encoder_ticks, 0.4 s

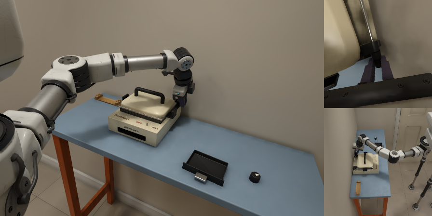R joints -31 99 89 75 97 77 44, 926 -79 87, 38 -1 -93, 93 1 38, 15. Torso joints 585. Base. Camera 177 -292 471, 81 34 -48, 42 -90 8
1696,3180,3057,2906,3147,2930,2544,15,585,0,0,2048

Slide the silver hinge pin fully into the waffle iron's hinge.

1698,3181,3059,2903,3147,2936,2542,26,585,0,0,2048
